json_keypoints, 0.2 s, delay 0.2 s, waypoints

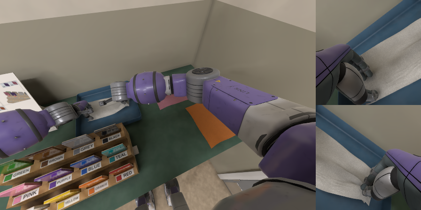R 549 79 49, 3 1 -100, 99 13 3, 0, tips 13 41 124, 22 47 124, 3 51 126, -13 47 122. L 526 268 24, 4 1 -100, -99 -14 -4, 30, tips 15 -24 124, 21 -69 126, 4 -69 125, -13 -70 122. Base. Head -15 55. Camera 141 -19 541, 56 -15 -82, -26 -97 0
{"right": {"points": [545.4, 78.1, 168.5, 539.4, 78.0, 48.2, 559.2, 80.7, 48.9], "thumb": [13.3, 41.2, 124.4], "index": [21.5, 47.1, 124.5], "middle": [3.4, 51.4, 125.7], "ring": [-12.6, 46.9, 121.9]}, "left": {"points": [521.4, 266.9, 144.3, 501.6, 264.9, 23.4, 550.8, 271.8, 25.4], "thumb": [15.0, -24.2, 124.3], "index": [20.6, -68.8, 125.6], "middle": [3.7, -69.2, 125.5], "ring": [-12.8, -70.0, 121.7]}, "base": [0.0, 0.0, 0.000], "head": [-0.262, 0.958]}

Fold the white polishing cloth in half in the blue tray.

{"right": {"points": [545.4, 78.4, 167.4, 539.4, 78.3, 47.1, 559.2, 81.0, 47.8], "thumb": [16.3, 54.5, 120.0], "index": [20.3, 40.8, 122.1], "middle": [4.0, 47.9, 124.2], "ring": [-12.6, 47.2, 121.9]}, "left": {"points": [522.8, 267.5, 136.1, 501.2, 264.8, 15.4, 551.2, 271.8, 16.9], "thumb": [15.2, -24.3, 124.3], "index": [20.6, -68.8, 125.7], "middle": [3.8, -68.7, 125.3], "ring": [-12.8, -69.6, 121.7]}, "head": [-0.260, 0.958]}
